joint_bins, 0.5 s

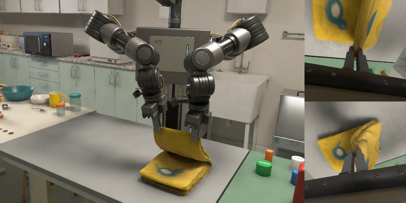R joints 105 1 -118 87 -53 28 108, 494 13 934, -20 17 -97, -93 29 24, 7. L joints 105 12 -123 80 -67 34 -131, 540 154 934, -26 -3 -96, -92 30 24, 7. Torso joints 733. Base. Camera 1486 173 1318, -95 -18 -27, -20 98 3

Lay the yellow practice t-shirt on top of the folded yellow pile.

117 123 116 102 131 129 109 14 115 111 116 91 136 133 113 17 128 128 128 128
